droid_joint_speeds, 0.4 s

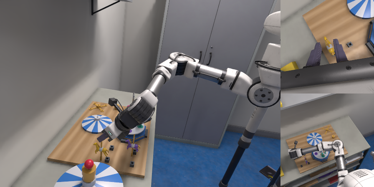R joints 26 96 -103 102 -126 83 102, 835 153 151, 59 -23 -77, -34 -94 1, 30. Torso joints 680. Base. Camera 681 696 611, 6 -91 -42, -99 -12 12

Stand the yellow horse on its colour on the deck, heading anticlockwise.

[-0.02, -0.07, -0.06, -0.10, -0.07, -0.08, -0.02, 0.73, 0.000, 0.000, 0.000, 0.000]
